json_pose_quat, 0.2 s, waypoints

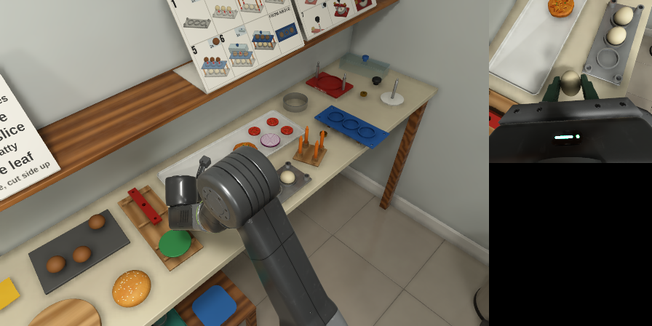R 658 109 98, 49 -41 -77, -65 -76 0, 40. Base. Camera -69 207 935, 69 -19 -70, -32 -95 -5
{"arm": {"position": [0.658, 0.109, 0.098], "rotation": [0.117, 0.881, -0.328, 0.319], "gripper": 0.040}, "base": [0.000, 0.000, 0.000]}

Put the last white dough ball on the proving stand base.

{"arm": {"position": [0.653, 0.056, 0.096], "rotation": [0.140, 0.859, -0.383, 0.311], "gripper": 0.038}}
